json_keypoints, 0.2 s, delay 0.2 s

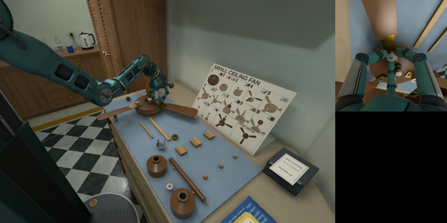R 425 402 89, 0 0 -100, -94 -33 0, 23, tips 0 -19 153, 18 10 153, -18 10 152. Base. Camera 441 -378 566, 3 81 -58, 100 -6 -2
{"arm": {"points": [424.6, 401.5, 209.5, 445.3, 409.0, 89.5, 404.3, 394.7, 89.4], "thumb": [0.0, -19.0, 152.7], "index": [17.8, 10.3, 152.7], "middle": [-17.7, 10.2, 152.5]}, "base": [0.0, 0.0, 0.000]}

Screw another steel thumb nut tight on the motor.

{"arm": {"points": [425.1, 401.2, 207.6, 435.9, 400.3, 87.5, 413.0, 403.5, 87.7], "thumb": [0.0, -1.0, 142.9], "index": [-4.7, -2.6, 139.2], "middle": [4.3, -2.3, 138.7]}}
